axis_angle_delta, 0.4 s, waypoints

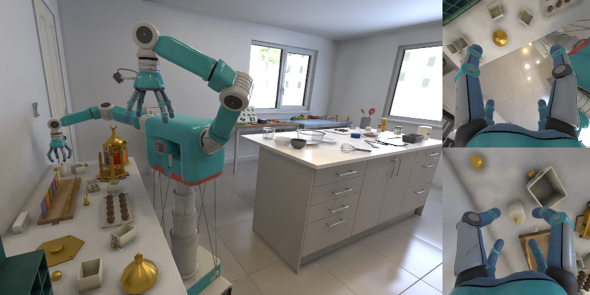R 427 -655 116, -1 0 -100, -17 99 0, 70, tips 0 -42 123, 42 0 123, 0 42 123, -42 0 123. L 378 318 483, 0 0 -100, 0 -100 0, 126, tips 0 73 123, 73 0 123, 0 -73 123, -73 0 123. Base. Camera 724 911 577, -72 -64 -27, -67 74 4

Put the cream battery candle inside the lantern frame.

right position: 0.1 0.0 -1.7; gripper: 6.1; thumb: 0.0 0.5 0.0; index: -0.5 0.0 0.0; middle: 0.0 -0.5 0.0; ring: 0.5 0.0 0.0
left position: 0.0 0.0 0.0
base: 0.0 0.0 0.0
